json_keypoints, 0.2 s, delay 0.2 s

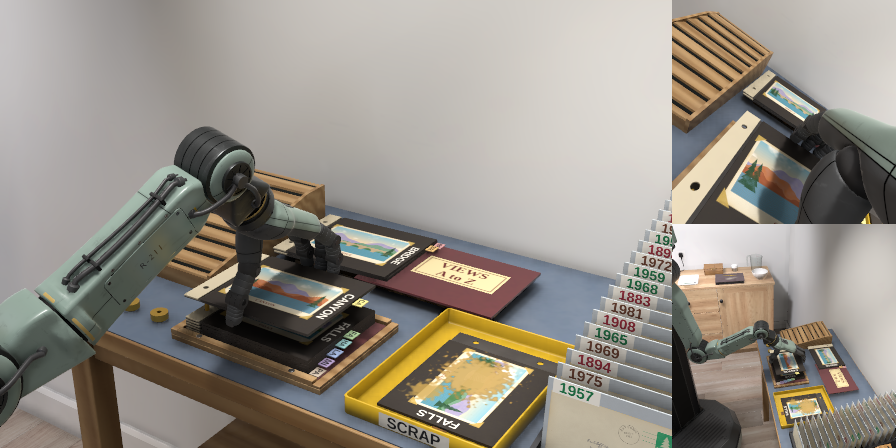R 494 317 62, -1 6 -100, 70 71 4, 115, tips 19 -26 139, 28 139 140, 5 140 140, -16 140 137. Base. Camera 394 -822 666, 14 90 -41, 99 -17 -2
{"arm": {"points": [494.8, 309.5, 182.1, 446.2, 268.5, 59.9, 540.9, 364.9, 64.7], "thumb": [18.8, -25.8, 139.3], "index": [27.6, 139.3, 140.0], "middle": [5.3, 140.3, 140.3], "ring": [-15.9, 139.6, 137.5]}, "base": [0.0, 0.0, 0.000]}

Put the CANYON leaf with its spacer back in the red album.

{"arm": {"points": [494.8, 309.8, 180.5, 445.5, 268.0, 58.9, 540.1, 364.5, 62.6], "thumb": [18.8, -20.8, 141.3], "index": [26.6, 133.3, 143.1], "middle": [5.3, 138.9, 140.7], "ring": [-15.4, 136.5, 138.6]}, "base": [-0.1, 0.0, 0.000]}
